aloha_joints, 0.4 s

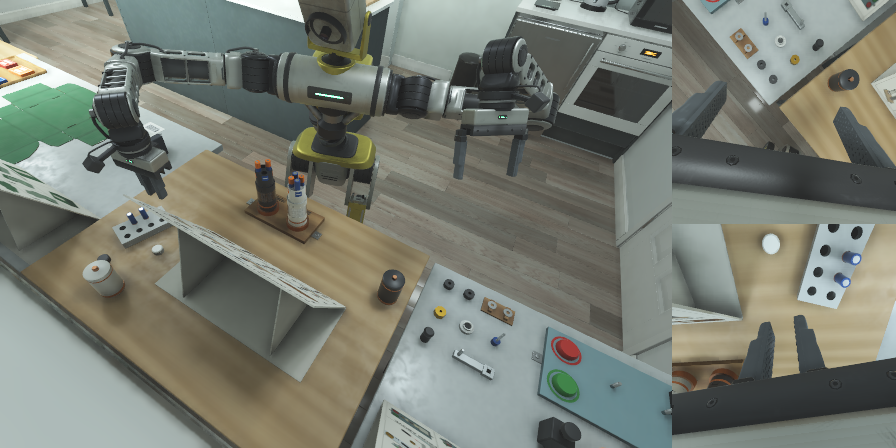R joints 105 67 -96 101 97 -97 -136, 429 -346 152, 0 0 -100, -18 -98 0, 22. L joints 134 85 -89 127 -85 110 -121, 337 373 303, 45 16 -88, 34 -94 0, 110. Torso joints 379. Base. Camera 901 140 704, -65 -7 -75, -19 98 7
[2.346, 1.482, -1.559, 2.214, -1.484, 1.912, -2.108, 1.00, 1.829, 1.170, -1.671, 1.756, 1.698, -1.686, -2.374, 0.20, 0.379, 0.000, 0.000, 0.000]

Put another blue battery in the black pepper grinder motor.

[2.346, 1.482, -1.559, 2.214, -1.485, 1.913, -2.108, 1.00, 1.722, 1.242, -1.684, 1.521, 1.619, -1.604, -2.505, 0.20, 0.379, 0.000, 0.000, 0.000]
